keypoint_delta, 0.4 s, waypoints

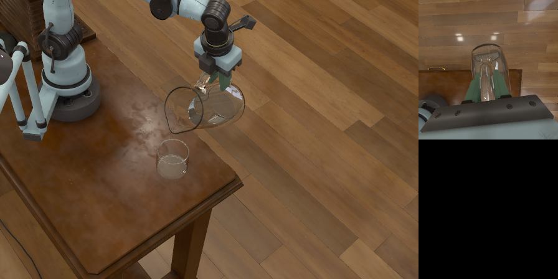R 110 750 795, 16 97 17, 77 -1 -64, 25. Camera 947, 9 77 63, 99 -12 0

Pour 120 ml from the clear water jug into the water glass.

R507512487542491503501492533
